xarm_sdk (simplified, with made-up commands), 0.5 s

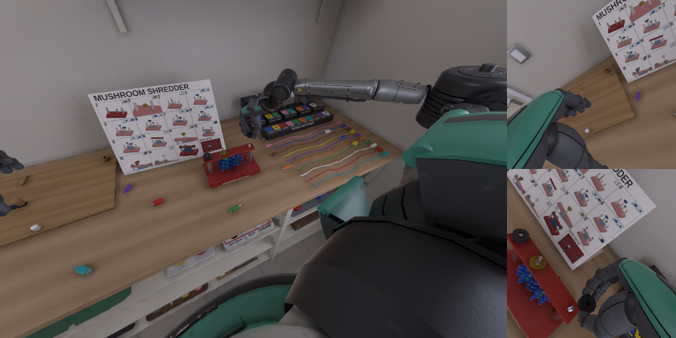R 490 -354 163, 0 0 -100, 99 17 0, 19, tips 15 29 124, 24 64 126, 6 63 125, -11 43 56, -22 42 51. L 487 189 280, 0 0 -100, -100 0 0, 96, tips 15 12 123, 21 -106 124, 4 -106 125, -13 -107 122, -28 -104 102. Base. Head -37 46. Camera 78 -49 530, 53 -42 -74, -60 -80 2
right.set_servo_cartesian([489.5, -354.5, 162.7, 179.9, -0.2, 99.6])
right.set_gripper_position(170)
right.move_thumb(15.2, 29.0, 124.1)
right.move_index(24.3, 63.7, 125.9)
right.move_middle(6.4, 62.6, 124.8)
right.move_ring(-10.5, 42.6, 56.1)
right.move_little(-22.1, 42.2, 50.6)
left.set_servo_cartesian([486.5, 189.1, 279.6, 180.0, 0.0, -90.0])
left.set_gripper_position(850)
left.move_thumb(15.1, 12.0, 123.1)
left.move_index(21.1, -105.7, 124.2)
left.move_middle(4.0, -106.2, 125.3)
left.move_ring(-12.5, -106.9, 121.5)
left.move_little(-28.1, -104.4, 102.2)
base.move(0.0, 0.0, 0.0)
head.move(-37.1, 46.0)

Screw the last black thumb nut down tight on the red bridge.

right.set_servo_cartesian([487.2, -350.9, 152.4, 180.0, -0.2, 99.6])
right.set_gripper_position(36)
right.move_thumb(17.7, 50.3, 117.1)
right.move_index(21.6, 50.8, 121.5)
right.move_middle(6.0, 53.0, 120.5)
right.move_ring(-10.8, 42.9, 56.0)
right.move_little(-21.7, 42.2, 50.5)
left.set_servo_cartesian([486.5, 189.0, 279.7, 180.0, 0.0, -90.0])
base.move(0.0, -0.1, 0.0)
head.move(-37.2, 45.8)
